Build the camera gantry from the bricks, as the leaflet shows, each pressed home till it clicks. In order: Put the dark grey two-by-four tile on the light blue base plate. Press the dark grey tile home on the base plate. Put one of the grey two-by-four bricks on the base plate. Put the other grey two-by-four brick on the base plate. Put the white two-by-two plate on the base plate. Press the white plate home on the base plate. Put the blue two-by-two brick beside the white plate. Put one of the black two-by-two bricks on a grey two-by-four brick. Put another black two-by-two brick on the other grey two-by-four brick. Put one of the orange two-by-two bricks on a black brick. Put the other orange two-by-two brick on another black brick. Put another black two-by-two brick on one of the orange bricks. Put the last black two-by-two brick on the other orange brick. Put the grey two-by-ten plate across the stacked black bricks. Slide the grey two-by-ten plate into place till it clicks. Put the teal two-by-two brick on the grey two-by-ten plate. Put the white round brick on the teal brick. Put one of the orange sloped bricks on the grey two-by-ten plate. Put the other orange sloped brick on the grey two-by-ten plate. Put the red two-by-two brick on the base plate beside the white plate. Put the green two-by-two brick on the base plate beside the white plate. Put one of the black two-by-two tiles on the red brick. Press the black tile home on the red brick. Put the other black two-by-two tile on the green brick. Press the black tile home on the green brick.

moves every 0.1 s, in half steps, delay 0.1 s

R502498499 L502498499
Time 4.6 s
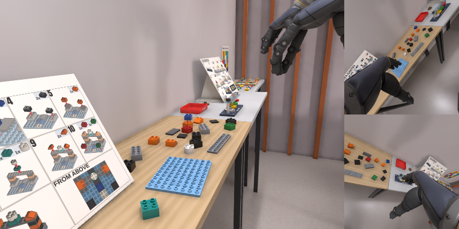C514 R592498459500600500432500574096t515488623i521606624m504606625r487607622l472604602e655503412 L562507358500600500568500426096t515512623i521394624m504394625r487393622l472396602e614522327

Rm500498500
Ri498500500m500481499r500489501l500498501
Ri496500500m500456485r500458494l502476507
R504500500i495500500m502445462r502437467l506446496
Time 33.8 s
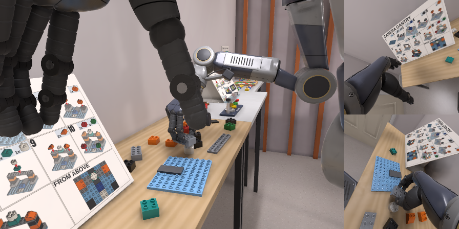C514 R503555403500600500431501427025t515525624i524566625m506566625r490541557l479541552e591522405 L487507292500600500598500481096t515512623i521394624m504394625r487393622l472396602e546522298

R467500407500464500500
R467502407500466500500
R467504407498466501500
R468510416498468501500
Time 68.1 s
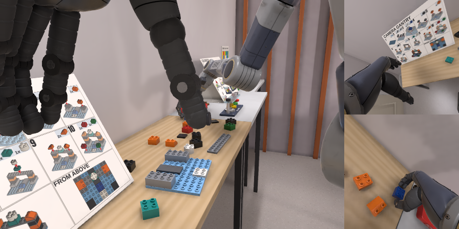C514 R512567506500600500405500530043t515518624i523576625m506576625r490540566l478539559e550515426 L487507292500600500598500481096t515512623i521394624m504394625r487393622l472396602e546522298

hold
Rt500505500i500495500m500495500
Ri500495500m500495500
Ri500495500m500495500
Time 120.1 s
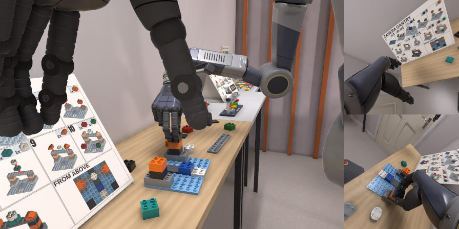C514 R496551400499600500472500404025t515525624i523565625m506565625r490543556l478542551e573520425 L487507292500600500598500481096t515512623i521394624m504394625r487393622l472396602e547522298

R502514504
hold
Rt503526492i499488497m499486495
R501506502t501509498i499496499m500495498
R501498502t500499500i500501500m500501500
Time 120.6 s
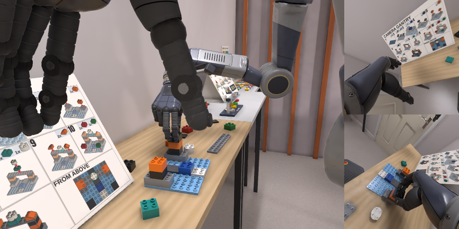C514 R496551400499600500472500404026t515524624i524566625m506565625r490543556l478542551e573520425 L487507292500600500598500481096t515512623i521394624m504394625r487393622l472396602e547522298

R502498504t500498500i500502500m500502500
R503494503t500497500i500503500m500503500
R504474500t500497500i500504500m500504500
R502454499500504500500t500490500i500512500m500513500r500498504l501499504
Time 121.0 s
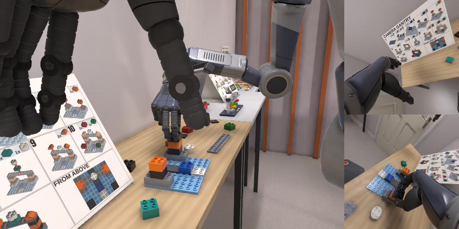C514 R496550401500600500472500404032t515521624i524569625m506568626r490543556l478542551e573520426 L487507292500600500598500481096t515512623i521394624m504394625r487393622l472396602e546522298

R490448498500514500500t500490500i500512500m500514500r500499503l500499503
R480454496500526500500t500493500r500498507l501498506
R475474494500532500500r500499504l500499503
R475492494500536500500r500500504l500500503
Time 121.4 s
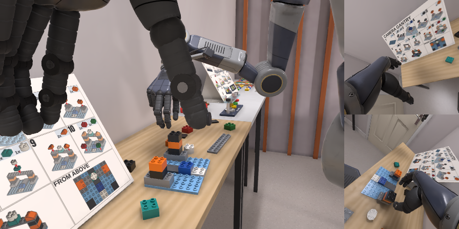C514 R493540400500600500459500409054t515512624i524581625m506582626r490541561l478540556e570519428 L487507292500600500598500481096t515512623i521394624m504394625r487393622l472396602e546522298

R474502492500536500500r500500502l500500502
R474504492501536502500r500500502l501499502
R475506494501536502500r500500502l501500501
R475506494500536500500r500500502l501500501
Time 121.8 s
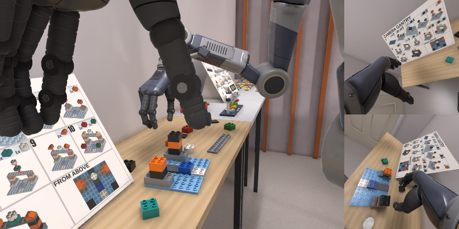C514 R486540398500600500433500426055t515511624i524581625m506582626r490541565l479539559e571520424 L487507292500600500598500481096t515512623i521394624m504394625r487393622l472396602e547522298

R475506494500536500500r500499501
R474506492499536503500l500500501
R474504492501536502500
R475504494500536500500
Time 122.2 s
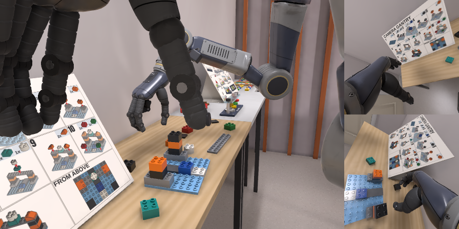C514 R480542396500600500415501447055t515511624i524581625m506582626r490540566l479539559e571521422 L487507292500600500598500481096t515512623i521394624m504394625r487393622l472396602e547522298

R473506495500536500500
R473506495501536502500e489498505
R475506494501536502500
R474506492500536500500
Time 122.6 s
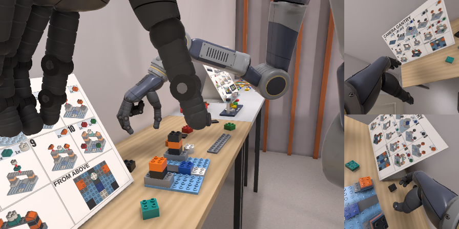C514 R474543395501600500404501472055t515511624i524581625m506582626r490540566l479539560e568521423 L487507292500600500598500481096t515512623i521394624m504394625r487393622l472396602e547522298

R474504492500536500500
R475506494501538502500
R475512494499538503500
R475518494498536501500
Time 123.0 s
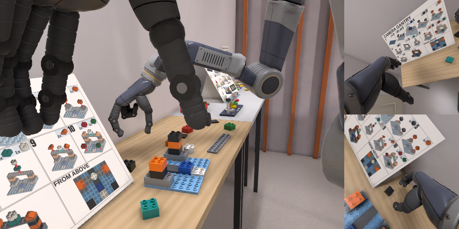C514 R469545394500600500400500497055t515511624i524581625m506582626r490540566l479539560e564520423 L487507292500600500598500481096t515512623i521394624m504394625r487393622l472396602e547522298

R480538494500530500500
R482556495501524502500
R492552497500514500500
R500538500
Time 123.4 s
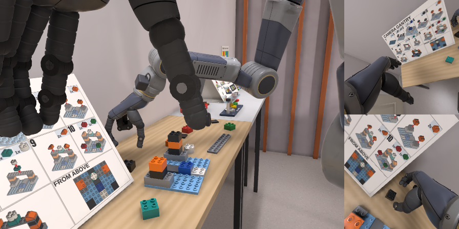C514 R464556392501600500402501519055t515511624i524581625m506583626r490540566l479539560e559519421 L487507292500600500598500481096t515512623i521394624m504394625r487393622l472396602e547522298

R503520501
R503508501
hold
hold
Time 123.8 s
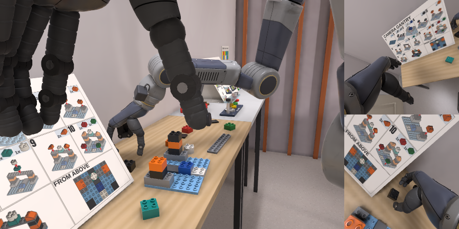C514 R464559392501600500402501519055t515511624i524581625m506583626r490540566l479539560e560519421 L487507292500600500598500481096t515512623i521394624m504394625r487393622l472396602e547522298

R502500499
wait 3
R502514499501502502500t500505500i500495500m500495499
R502530499
R504536498t500505500i500495500m500495500
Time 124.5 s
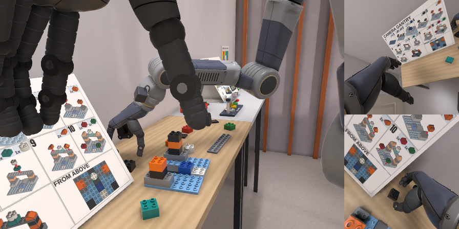C514 R464560392500600500402500520054t515512624i524580625m506581625r490540566l479539560e560520421 L487507292500600500598500481096t515512623i521394624m504394625r487393622l472396602e547522298

R502530499t500504500i500496500m500496500
R502518499t500504500i500496500m500496500
Rt500504500i500496500m500495500
Rt500504500i500496500m500496500
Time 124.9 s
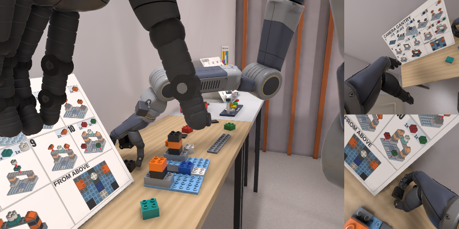C514 R464567392500600500402500520041t515518624i523574625m506575625r490540566l479539560e561520420 L487507292500600500598500481096t515512623i521394624m504394625r487393622l472396602e547522298

Rt500504500i500496500m500496500
Rt500504500i500496500m500496500
Rt500504500i500496500m500496500
Rt500504500i500496500m500496500
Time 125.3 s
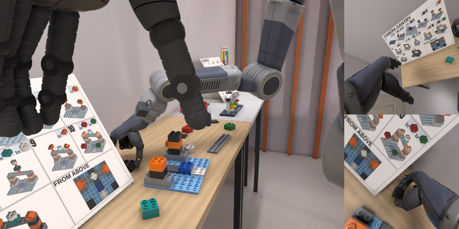C514 R464567392500600500402500520032t515523624i523569625m506570625r490540566l479539560e562520420 L487507292500600500598500481096t515512623i521394624m504394625r487393622l472396602e547522298

R501496502t500499500i500501500m500496500
R501476502t500507498i500498499m500498499
R503452501t502521494i499492498m500492497r500501498l500500498e492496510
R505428498t503533488i498485496m500487494r500500497l501500497e486494513
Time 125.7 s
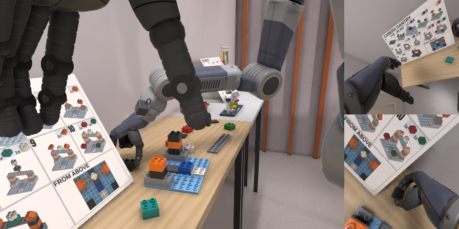C514 R464565392500600500402500520029t515523624i524568625m506567625r490540566l479539560e561520420 L487507292500600500598500481096t515512623i521394624m504394625r487393622l472396602e547522298

R510414493500502500500t503533487i498483495m499484493r500500497e482494508
R527416477500504500500t503532488i498482494m499483493r500500497l501501497e485496500
R545428460500508500500r500500497e493500494
R562456443500510500500r500500497l500500498
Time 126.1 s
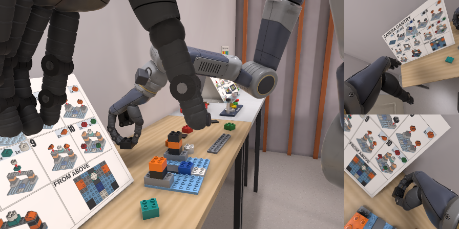C514 R468546388499600500402499522025t516526624i524567625m506567625r490540562l479540556e559519421 L487507292500600500598500481096t515512623i521394624m504394625r487393622l472396602e546522298

R571484435500512500500t503533487r500500497l500500498
R570504437500512500500
R561516446499510498500r500501497l500501498
R541524464499506498500
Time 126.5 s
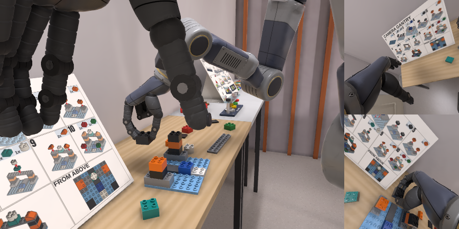C514 R480542377499600500404499530025t515526624i524567625m506567625r490540559l479540554e562521417 L487507292500600500598500481096t515512623i521394624m504394625r487393622l472396602e546522298

R519526483500504500500
R508520494r500501499l500501499
R504510500
hold
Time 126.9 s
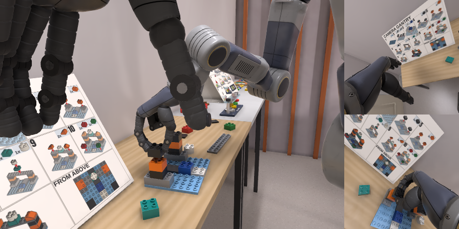C514 R486548371499600500406499533025t515526624i524567625m506567625r490541557l478541552e566522415 L487507292500600500598500481096t515512623i521394624m504394625r487393622l472396602e546522298

Rr499501499l500500499
hold
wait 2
R500504500
R500508500500498500500
